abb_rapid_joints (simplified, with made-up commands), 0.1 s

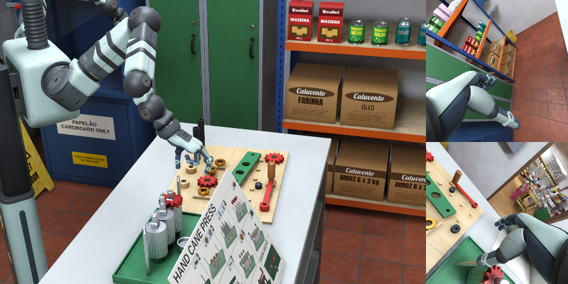R joints 132 14 -89 124 -63 11 -10, 284 -559 185, 2 1 -100, 71 -70 1, 70, tips 13 -2 104, 20 81 105, 5 81 105, -8 34 55. L joints 151 54 44 118 60 0 -31, 490 276 246, 0 0 -100, -100 0 0, 81, tips 13 10 103, 18 -89 104, 3 -89 105, -11 -90 102. Torso joints 786. Base. Camera -357 -1832 1013, 43 77 -47, 87 -50 -3
T_ROB_R: MoveAbsJ [132.0,13.7,-88.7,124.4,-63.3,11.1,-9.6], v10, fine, tool0;
T_ROB_R: g_MoveTo 69.6;
T_ROB_R: Set_thumb [12.7,-1.5,104.2];
T_ROB_R: Set_index [19.7,80.7,105.1];
T_ROB_R: Set_middle [5.1,80.5,105.0];
T_ROB_R: Set_ring [-8.2,33.9,55.5];
T_ROB_L: MoveAbsJ [150.7,53.5,43.6,118.4,60.0,-0.1,-30.8], v10, fine, tool0;
T_ROB_L: g_MoveTo 80.6;
T_ROB_L: Set_thumb [12.6,10.3,103.3];
T_ROB_L: Set_index [17.7,-89.0,104.3];
T_ROB_L: Set_middle [3.4,-89.5,105.3];
T_ROB_L: Set_ring [-10.6,-90.1,102.1];
Set_torso [786.3];
Set_base [0.0,0.0,0.0];

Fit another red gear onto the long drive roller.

T_ROB_R: MoveAbsJ [128.5,9.9,-81.6,122.1,-61.8,13.6,-6.7], v300, fine, tool0;
T_ROB_R: g_MoveTo 69.9;
T_ROB_R: Set_thumb [12.9,-1.8,104.2];
T_ROB_R: Set_index [19.6,80.9,105.1];
T_ROB_R: Set_middle [5.0,80.8,105.0];
T_ROB_R: Set_ring [-8.2,33.9,54.8];
T_ROB_L: MoveAbsJ [150.9,53.7,43.6,118.7,60.0,0.0,-30.8], v20, fine, tool0;
Set_base [0.0,-0.2,0.0];
